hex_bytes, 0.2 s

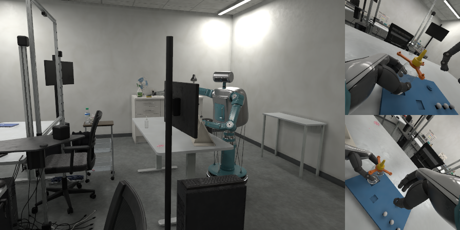R 171 487 2750, 0 100 0, -89 0 -46, 30, tips 15 24 124, 24 69 125, 6 69 125. L 174 569 2642, -39 34 86, 91 0 42, 26, tips 15 -26 124, 24 -66 125, 6 -69 125. Base. Camera 626, 0 17 99, 100 -1 0

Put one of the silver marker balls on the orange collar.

74E7399A27FF7FA5DCAEA800800800800800800800800800800800800800800800E2C800800800800800800800800800800800800
